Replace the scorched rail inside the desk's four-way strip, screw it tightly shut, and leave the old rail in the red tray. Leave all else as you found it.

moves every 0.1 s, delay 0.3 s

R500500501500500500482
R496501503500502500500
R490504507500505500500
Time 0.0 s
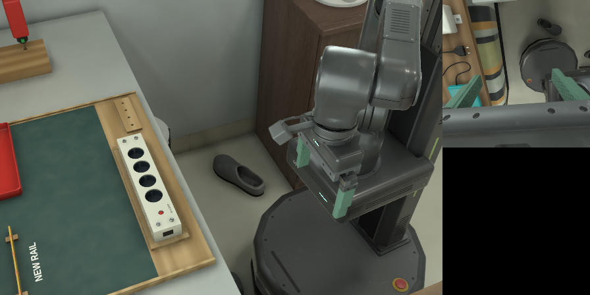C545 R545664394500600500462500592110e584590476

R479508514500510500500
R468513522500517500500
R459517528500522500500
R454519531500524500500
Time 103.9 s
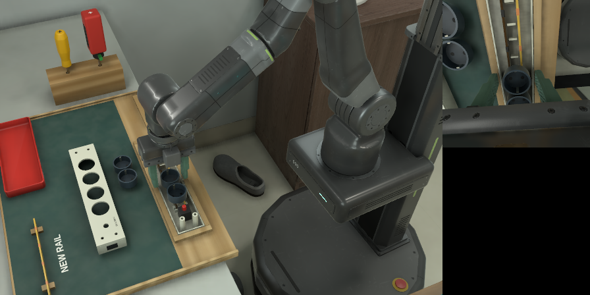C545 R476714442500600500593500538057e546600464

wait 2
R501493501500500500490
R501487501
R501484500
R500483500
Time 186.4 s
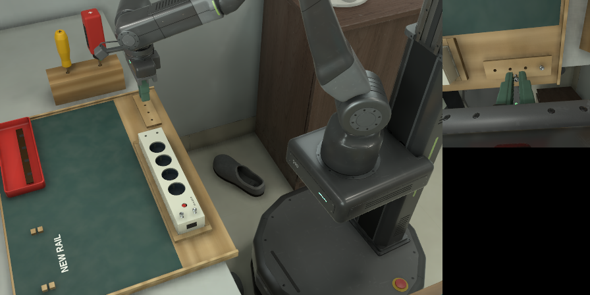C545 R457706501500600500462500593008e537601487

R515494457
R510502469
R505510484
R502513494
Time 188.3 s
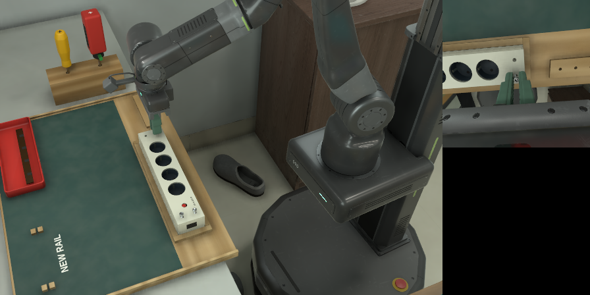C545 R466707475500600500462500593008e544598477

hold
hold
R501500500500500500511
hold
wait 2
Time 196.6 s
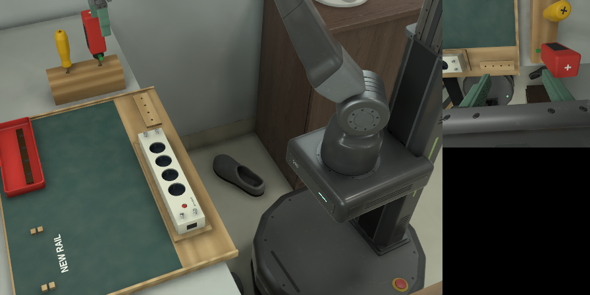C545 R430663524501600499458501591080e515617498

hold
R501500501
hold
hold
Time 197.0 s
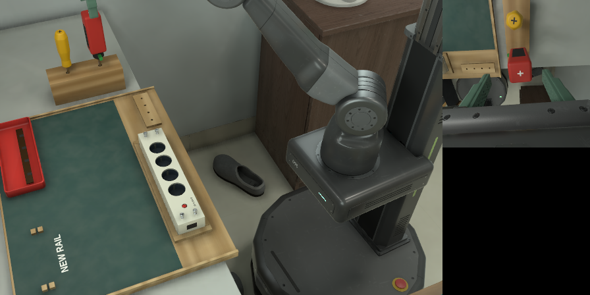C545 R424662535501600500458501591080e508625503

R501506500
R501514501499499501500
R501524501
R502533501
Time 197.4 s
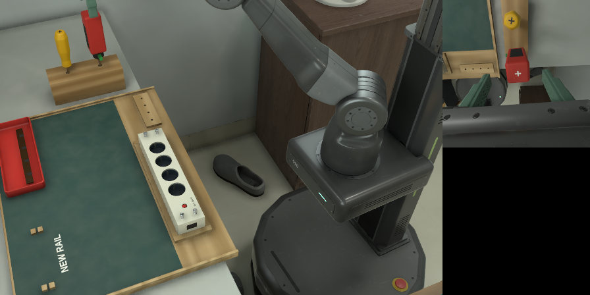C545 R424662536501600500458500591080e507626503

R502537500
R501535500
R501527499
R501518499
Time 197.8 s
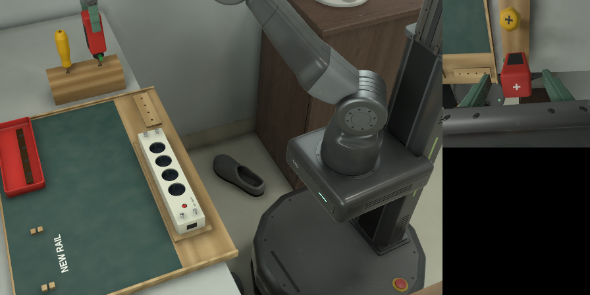C545 R424677537500600499458501591080e510623503

R502508499
hold
hold
R501498500500500500460
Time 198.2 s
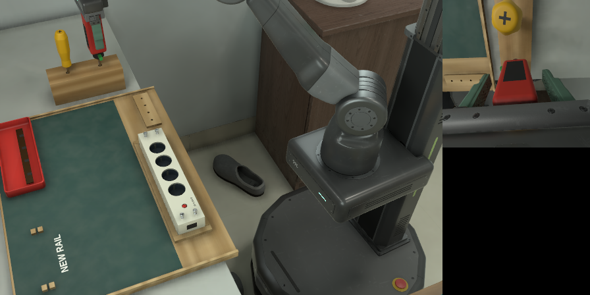C545 R424686536500600499458501591080e510623503

R501498500500500500460
R501499500500500500460
R501499499500500500460
R501499499500500500460
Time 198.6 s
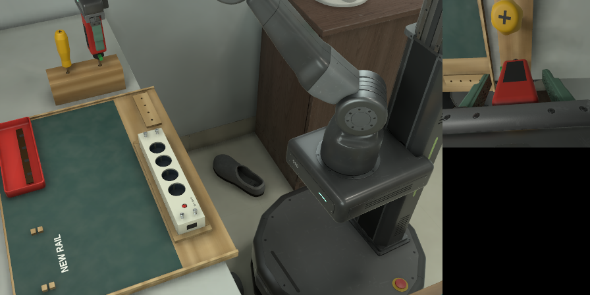C545 R424686536500600499458501591078e510623503

R501499500500500500490
R501499500500500500490
R502499500500500500490
hold
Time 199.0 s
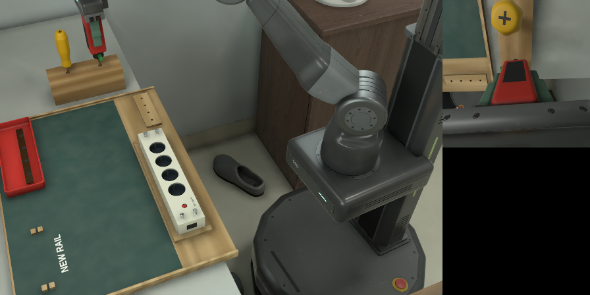C545 R424686536500600499458501591042e510623503

hold
hold
hold
hold
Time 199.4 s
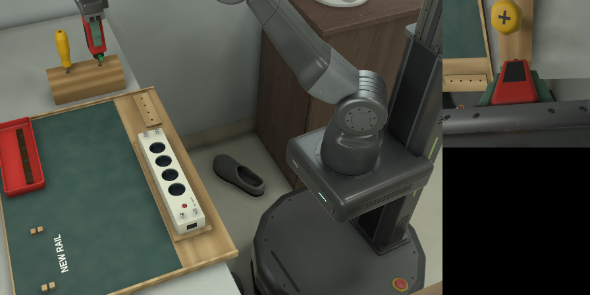C545 R424686536500600498458501591042e510623503

R501492500
R501484500
R501476500
R502472500
R502470500
R502470500
R501471499
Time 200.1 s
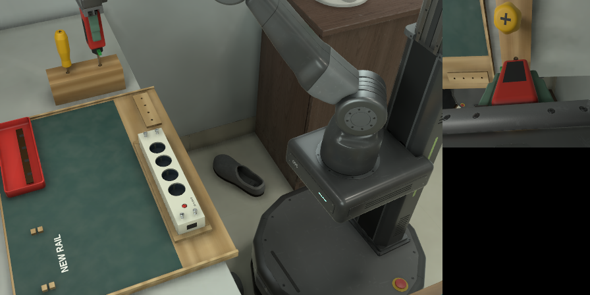C545 R424679537501600498458502591042e510623503

R503472496
R507477485
R513483473
R518490466500503501500
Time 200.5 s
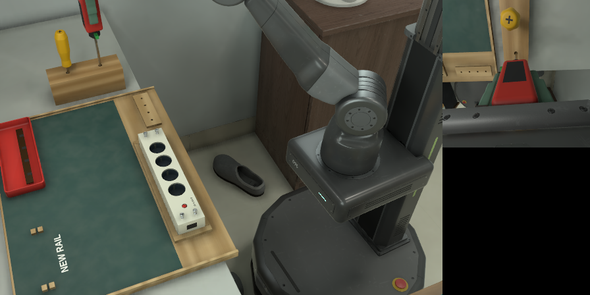C545 R424668537500600499458501591042e509624504

R521497468500508501500
R523503483500518500500
R523507499500527500500
R523510513500533500500
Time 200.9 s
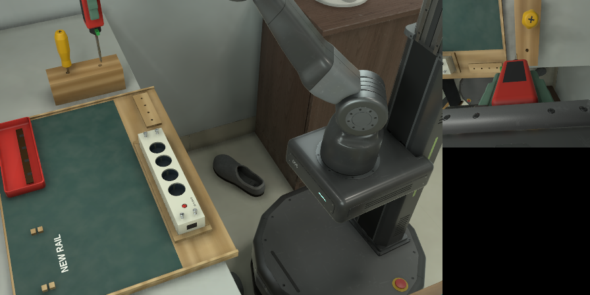C545 R428662527500600499459501591042e515617498

R522511520500537500500
R522511522500538499500
R523511522500538499500
R523511522501538500500
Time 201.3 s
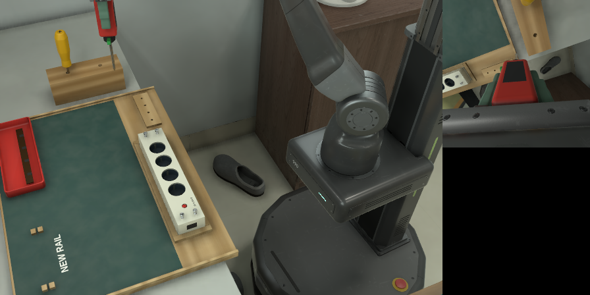C545 R439666526499600499502501600042e528607497

R522512522501538500500
R522517522500538500500
R521524522500537500500
R518536518500532500500
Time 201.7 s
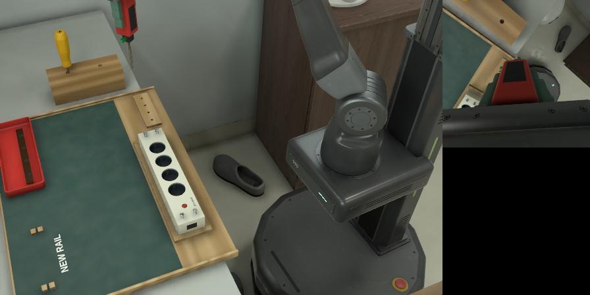C545 R447671534500600500550500586042e533604499

R513548512500524500500
R506557506500513500500
R501560501
R498553498
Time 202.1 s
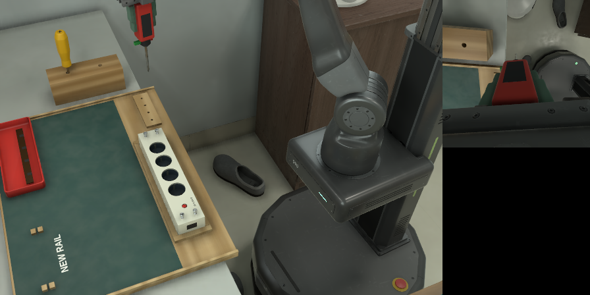C545 R456686544500600500590500544042e535603504

R497541497
R493523495500500500500
R489508494
R490499495
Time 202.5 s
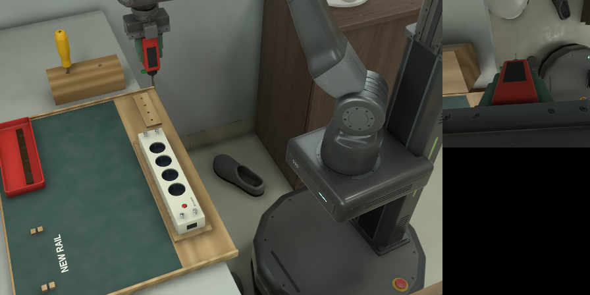C545 R456708545500600500593500538042e529608506

R493498496
R496498497
R499498499
hold
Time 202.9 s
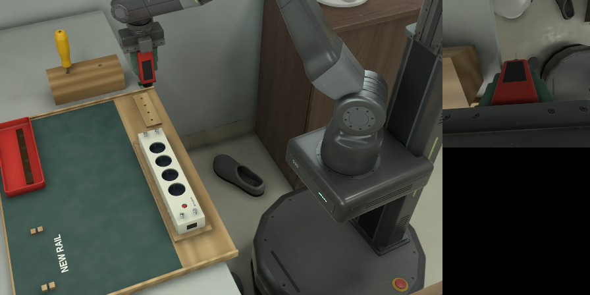C545 R451715543500600500593500538042e523611506

hold
R504491501
R508482502
R508467502
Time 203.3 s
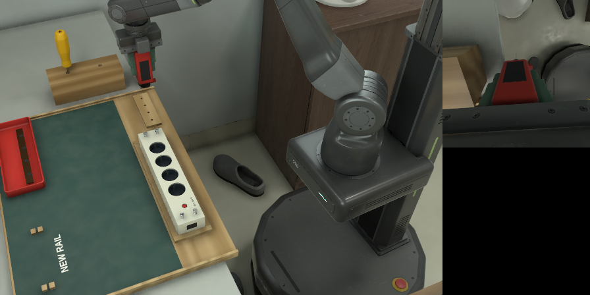C545 R451715543501600500593499538042e523612506

R504453501
R501442500
R501437499
R501439494500497500500
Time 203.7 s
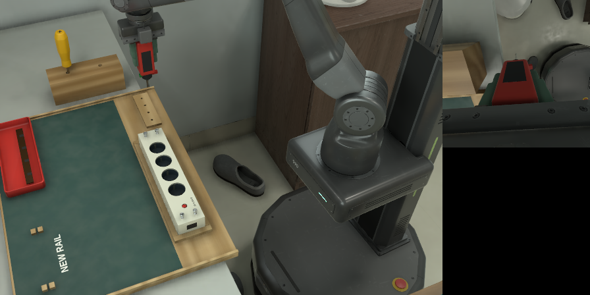C545 R453702543500600500593500538042e529607504

R502446487500492500500
R506461473500482500500
R510475458500472500500
R512485448500467500500
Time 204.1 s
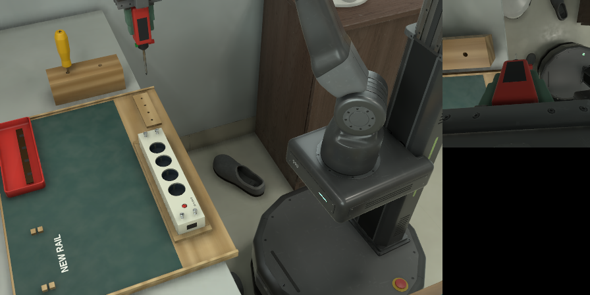C545 R453677541500600500590500543042e536603502

R513490445500464500500
R514492445500463500500
R514492445500463500500
R514492444499463500500
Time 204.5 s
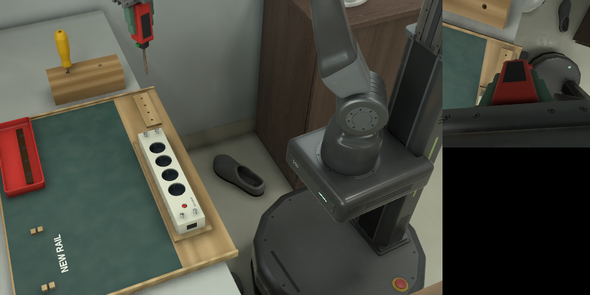C545 R457670520500600500561500579042e545598493

R513492444499463500500
R513492445500464500500
R513493447500465500500
R511496457499471500500
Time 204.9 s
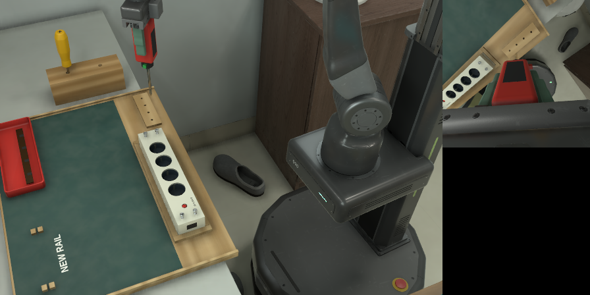C545 R462667496500600500509500600042e553594486

R508500469499479500500
R504504483500489500500
R502507494500496500500
R501508499
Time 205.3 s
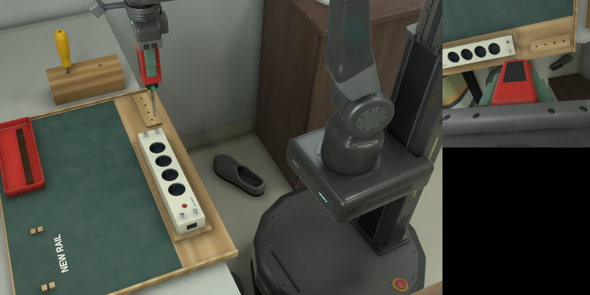C545 R466666478500600500469500595042e557593482

R501506500
R501503500
hold
hold
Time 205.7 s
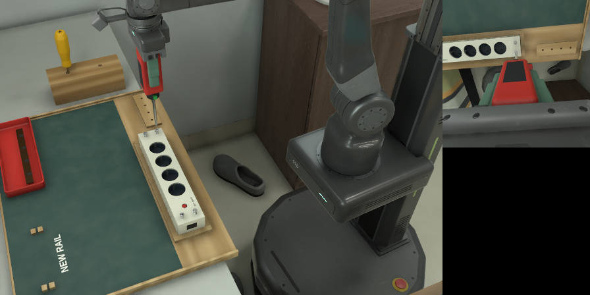C545 R466670475500600500462500593042e557593480

hold
R501499500
R501502500
R501504500
R502504500
R501504501
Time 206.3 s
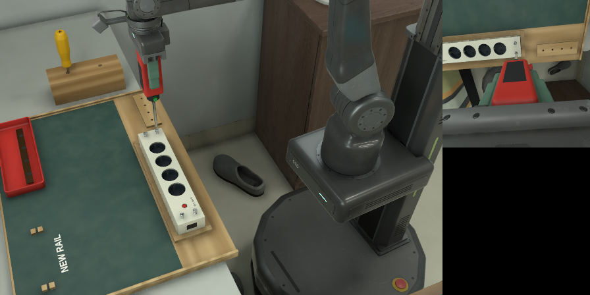C545 R466670475500600500462500593042e557593480

R501506500
R501507500
R501508500
hold
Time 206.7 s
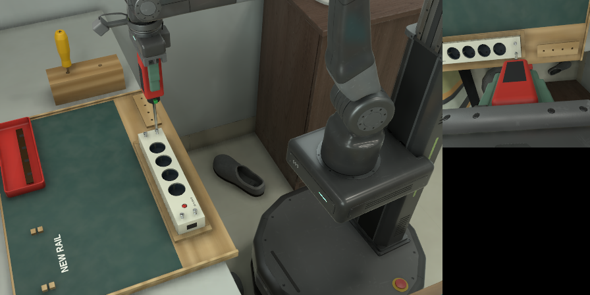C545 R466672475500600500462500593042e557593480

R500509500
hold
hold
hold
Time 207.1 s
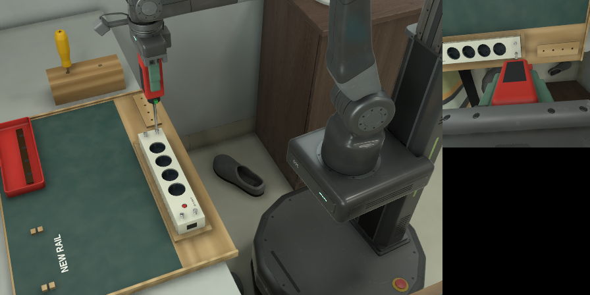C545 R467672475499600500462500593042e557593480

hold
hold
R500508500
R500509500
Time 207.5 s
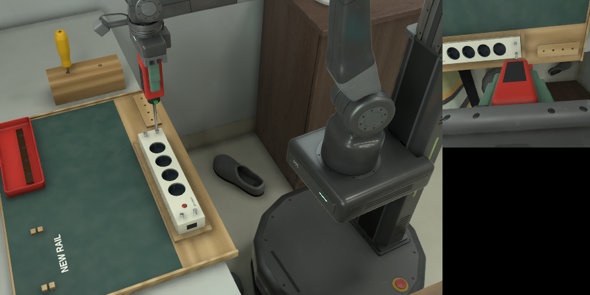C545 R466672475500600500462500593042e557594480

hold
hold
hold
R501508500
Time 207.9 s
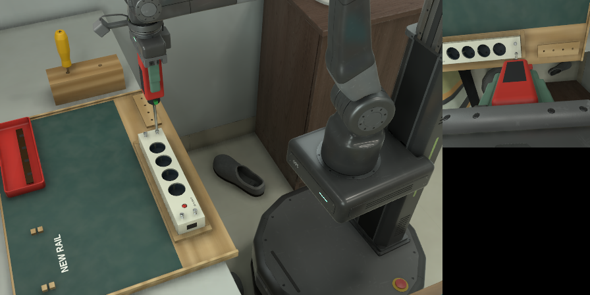C545 R466673475500600500462500593042e556594480

R501509500
hold
hold
hold
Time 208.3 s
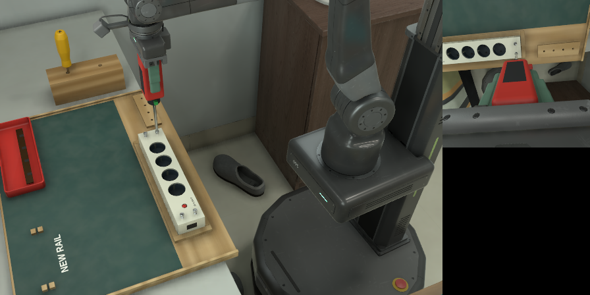C545 R466673475499600500462500593042e557594480

R500509500
hold
hold
hold
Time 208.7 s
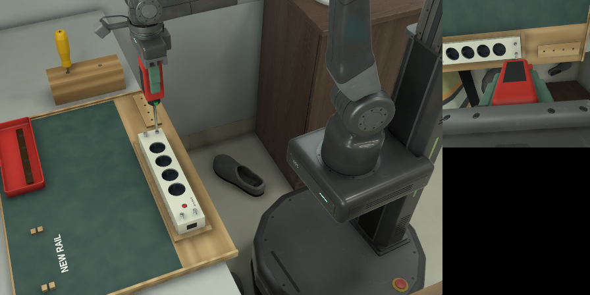C545 R466673475499600500462500593042e556594480

R501509500
hold
hold
R500510500
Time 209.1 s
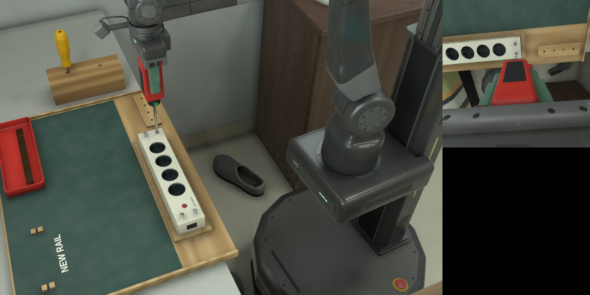C545 R466674475500600500462500592042e556594480

R500509500
hold
hold
hold
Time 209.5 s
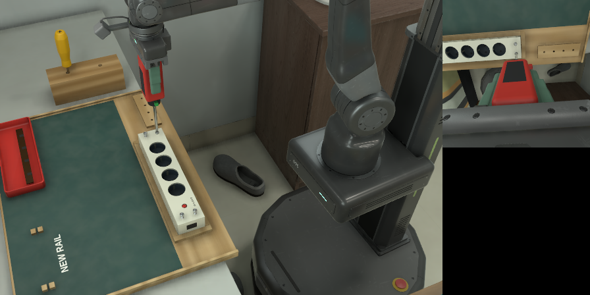C545 R466674475499600500460500592042e556594480

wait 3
R500506500500499500500
R500503500500496500500
R500495500500496500500
R500486500500497500500
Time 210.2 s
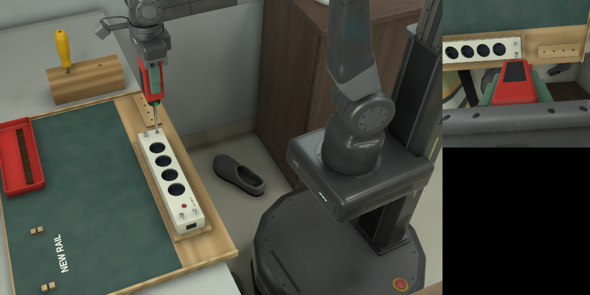C545 R466674475500600500461500592042e556594480

R499478499500499500500
R496479498500501500500
R488489494500504500500
R483499491500506500500
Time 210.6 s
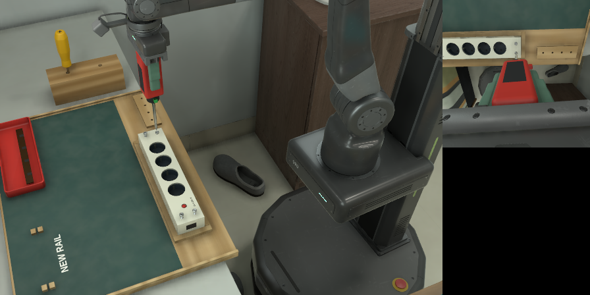C545 R466669475500600500456500590042e557594481

R487505493
R495506498
R500505501500501501500
R502504501
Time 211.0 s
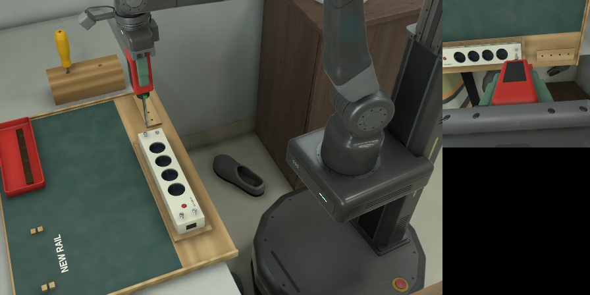C545 R460667472500600500462500592042e551595479

hold
hold
hold
R501500500
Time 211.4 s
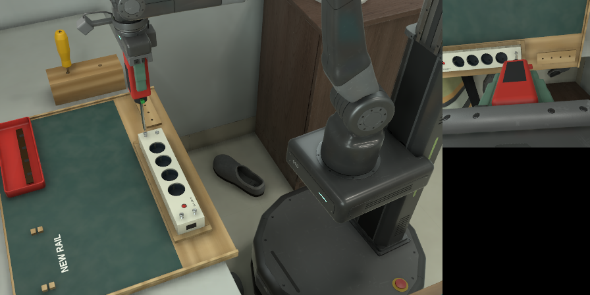C545 R460670472500600500463500593042e551595479

R501503500
R501505500
R501505500
R501505500
R501507500
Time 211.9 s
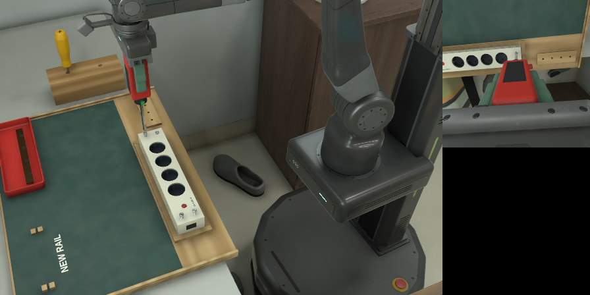C545 R460671472500600500463500593042e551596479

hold
R500508499
hold
R500509500
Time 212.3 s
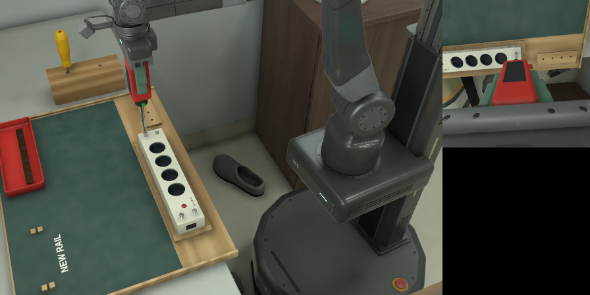C545 R460672472500600500462500593042e551596479

hold
hold
hold
hold
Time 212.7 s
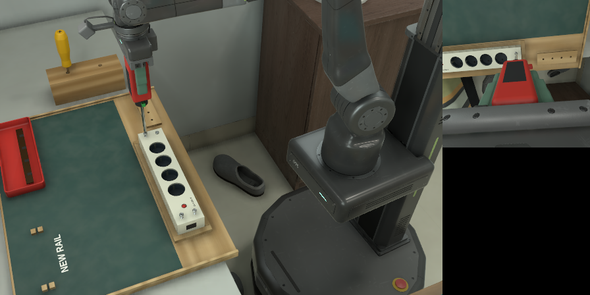C545 R460672472499600500462500593042e551596479

R500508499
R500508499
R500509500
hold
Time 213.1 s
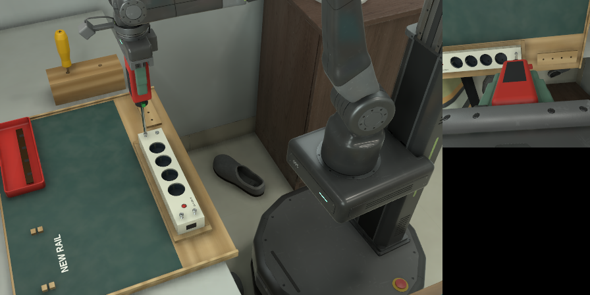C545 R460672472500600500462500593042e551596479

hold
hold
R500509499
hold
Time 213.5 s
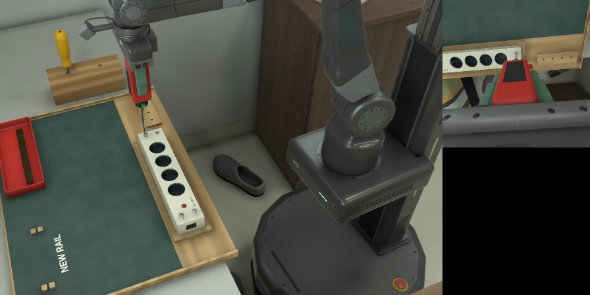C545 R460672472500600500462500593042e550596479

hold
R500509500
hold
hold
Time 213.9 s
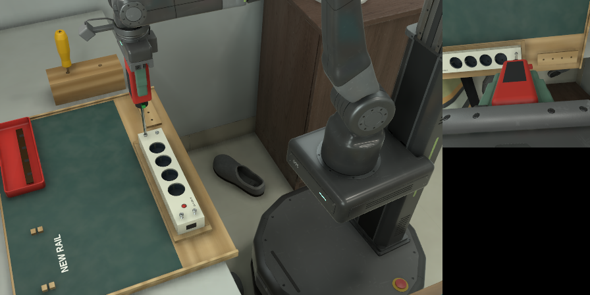C545 R460673472500600500462500593042e550596478

hold
R500509500
hold
R500509500
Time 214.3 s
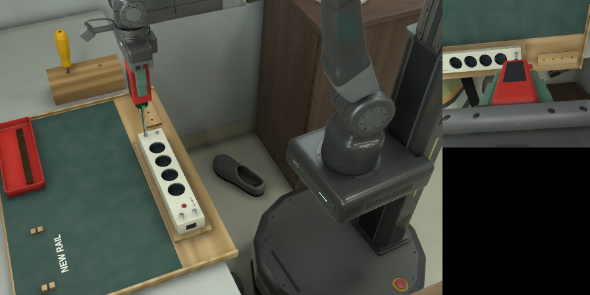C545 R460673472500600500462500593042e550596478

hold
hold
hold
R500509499
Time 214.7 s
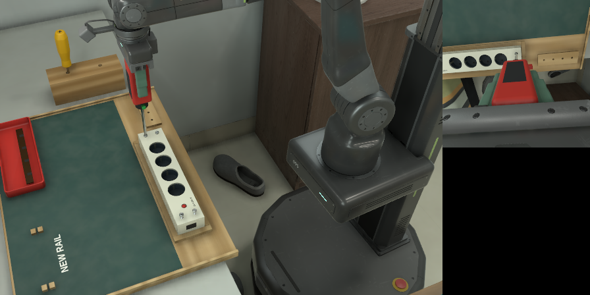C545 R460674472500600500462500593042e550596478

hold
hold
hold
R500509500
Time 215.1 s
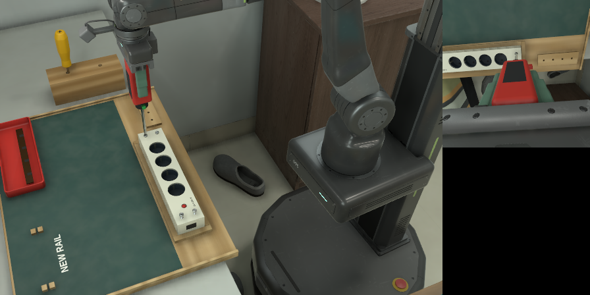C545 R460674472500600500461500592042e550596478

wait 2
R500506500500498500500
R500502500500495500500
R500492500500496500500
R501482499500497500500
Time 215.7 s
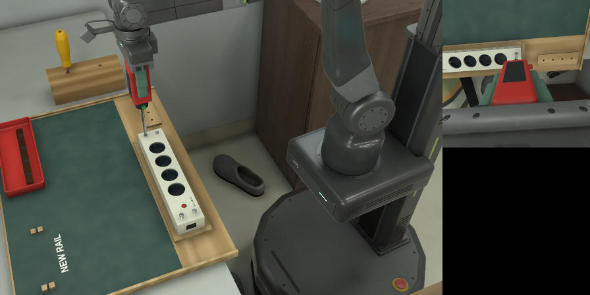C545 R460674472500600500461500592042e550596478

R504477494
R508480486500500500500
R514488470500502500500
R520495455
